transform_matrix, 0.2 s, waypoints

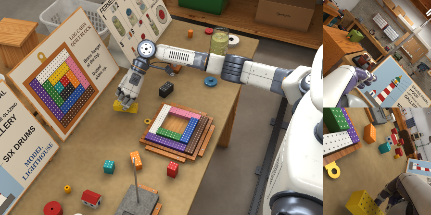R 686 -232 53, 39 14 -91, -22 97 6, 13, tips 15 27 124, 16 66 125, 7 44 71, -10 41 63, -20 39 57. L 454 421 256, 65 -76 -6, -76 -65 -3, 96, tips 15 12 123, 21 -106 124, 4 -106 125, -13 -107 122, -28 -104 102. Base. Camera 197 569 1043, 27 -62 -74, -92 -39 0
right matrix: -0.894 -0.219 0.391 0.686 -0.175 0.974 0.145 -0.232 -0.412 0.061 -0.909 0.053; gripper: 0.013; thumb: 0.015 0.027 0.124; index: 0.016 0.066 0.125; middle: 0.007 0.044 0.071; ring: -0.010 0.041 0.063; little: -0.020 0.039 0.057
left matrix: 0.017 -0.763 0.646 0.454 -0.061 -0.646 -0.761 0.421 0.998 -0.026 -0.058 0.256; gripper: 0.096; thumb: 0.015 0.012 0.123; index: 0.021 -0.106 0.124; middle: 0.004 -0.106 0.125; ring: -0.013 -0.107 0.122; little: -0.028 -0.104 0.102
base: 0.000 0.000 0.000

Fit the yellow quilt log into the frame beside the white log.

right matrix: -0.934 -0.034 0.355 0.667 -0.003 0.996 0.087 -0.233 -0.357 0.080 -0.931 0.084; gripper: 0.000; thumb: 0.016 0.041 0.121; index: 0.017 0.054 0.121; middle: 0.007 0.044 0.069; ring: -0.010 0.041 0.061; little: -0.020 0.039 0.054
left matrix: 0.017 -0.763 0.647 0.454 -0.062 -0.646 -0.761 0.421 0.998 -0.027 -0.058 0.257
